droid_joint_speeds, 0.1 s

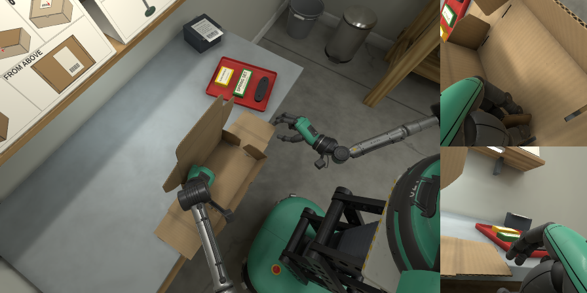R joints -11 45 -44 110 -76 -58 135, 398 -199 11, 75 13 -65, 64 -40 65, 38, tips 15 21 124, 24 73 125, 6 74 125, -10 40 66, -21 39 60. L joints 43 40 -55 88 66 -59 -58, 512 148 20, 26 21 -94, -9 98 19, 0, tips 23 -39 125, 25 -52 124, 4 -45 120, -10 -43 56, -21 -42 50. Torso joints 314. Base. Camera 355 321 814, 20 -38 -90, -83 -55 5

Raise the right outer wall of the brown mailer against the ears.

[0.26, -0.13, 0.09, -0.15, 0.21, 0.22, -0.17, 0.60, 0.000, 0.000, 0.000, 0.000, 0.000, 0.000, 0.000, 0.000, 0.000, 0.000, 0.000, 0.000, 0.000, 0.000, 0.000, 0.00, 0.00, 0.00, 0.01, 0.00, 0.00, 0.00, 1.00, 0.000, 0.000, 0.000, 0.000, 0.000, 0.000, 0.000, 0.000, 0.000, 0.000, 0.000, 0.000, 0.000, 0.000, 0.000, 0.000, 0.000, 0.000, 0.00]
